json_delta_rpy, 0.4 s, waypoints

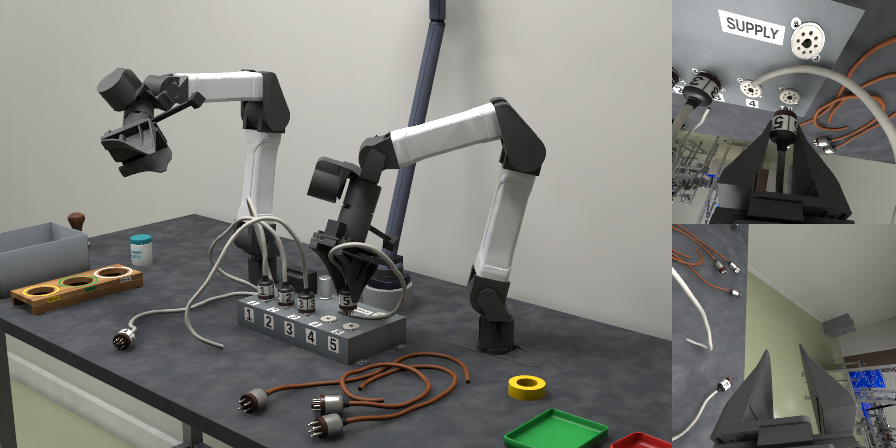R 413 -185 342, 60 69 -40, 54 2 84, 39. L 245 115 110, 44 -3 -90, 6 100 0, 31. Camera 1538 1267 692, -71 -65 -25, -67 74 -2

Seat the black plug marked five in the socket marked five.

{"right": {"position": {"x": -0.1, "y": 0.3, "z": 0.0}, "rotation": {"roll": 0.0, "pitch": 0.0, "yaw": 0.1}, "grip": 0.52}, "left": {"position": {"x": -1.8, "y": 1.6, "z": -9.3}, "rotation": {"roll": 0.5, "pitch": 0.1, "yaw": -0.4}, "grip": 0.28}}
